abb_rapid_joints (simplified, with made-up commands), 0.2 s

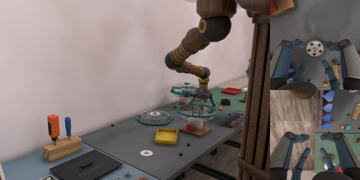R joints 97 74 -89 116 76 -98 43, 476 -586 293, 0 0 -100, 91 -41 0, 59, tips 0 -39 179, 40 0 179, 0 39 179, -39 0 179. L joints -8 66 -95 62 70 -74 -59, 629 -227 58, 0 0 -100, 68 73 0, 87, tips 0 54 179, 54 0 179, 0 -53 179, -54 0 179. Torso joints 476. Base. Camera -731 1031 653, 86 -45 -24, -47 -89 0
T_ROB_R: MoveAbsJ [97.0,74.3,-89.0,116.4,76.2,-97.7,42.7], v10, fine, tool0;
T_ROB_R: g_MoveTo 59.3;
T_ROB_R: Set_thumb [0.0,-39.5,178.9];
T_ROB_R: Set_index [39.6,0.1,179.2];
T_ROB_R: Set_middle [-0.1,39.5,178.6];
T_ROB_R: Set_ring [-39.5,-0.2,178.8];
T_ROB_L: MoveAbsJ [-7.9,65.8,-95.3,62.0,70.2,-74.1,-59.0], v10, fine, tool0;
T_ROB_L: g_MoveTo 87.5;
T_ROB_L: Set_thumb [0.0,53.7,179.3];
T_ROB_L: Set_index [53.5,0.1,178.9];
T_ROB_L: Set_middle [0.3,-53.3,178.9];
T_ROB_L: Set_ring [-53.5,-0.2,178.7];
Set_torso [476.3];
Set_base [0.0,0.0,0.0];

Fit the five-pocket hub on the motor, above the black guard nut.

T_ROB_R: MoveAbsJ [96.9,74.3,-88.9,116.5,76.2,-97.8,43.0], v20, fine, tool0;
T_ROB_R: g_MoveTo 59.4;
T_ROB_R: Set_thumb [0.0,-39.3,178.8];
T_ROB_R: Set_index [40.0,0.8,178.6];
T_ROB_R: Set_middle [-0.9,39.6,178.6];
T_ROB_R: Set_ring [-39.8,0.1,178.3];
T_ROB_L: MoveAbsJ [-7.5,65.8,-95.3,62.4,70.2,-74.2,-58.9], v20, fine, tool0;
T_ROB_L: g_MoveTo 87.6;
T_ROB_L: Set_thumb [0.0,53.8,179.2];
T_ROB_L: Set_index [53.5,0.1,178.8];
T_ROB_L: Set_middle [0.3,-53.4,178.8];
